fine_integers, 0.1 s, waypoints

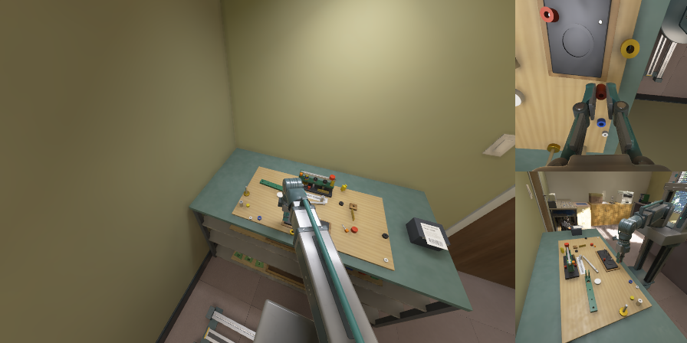R 526 245 84, -1 1 -100, -99 -17 1, 14. Base. Camera 32 201 844, 68 27 -69, 37 -93 0
52579,24538,8409,-24005,20256,162,1358,0,0,0

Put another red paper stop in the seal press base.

53523,17179,8257,-23518,20867,114,0,-4,17,0
